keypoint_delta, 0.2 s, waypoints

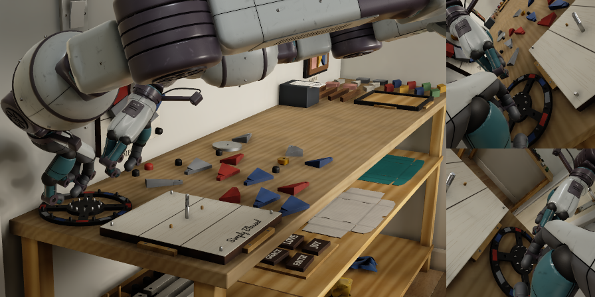R -212 470 1490, -23 97 12, -46 0 -89, 13, tips 24 35 133, 26 82 136, 9 54 92. L -301 479 1340, -23 97 12, -45 0 -89, 13, tips 24 -35 134, 26 -82 136, 9 -54 92. Base. Camera 531, 1 27 96, 100 -2 0

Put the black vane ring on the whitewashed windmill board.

R471531517498499504495499495t500499500i500500500m500499500 L486521508498500492497500502t500501499i500500500m500500500 B500501500
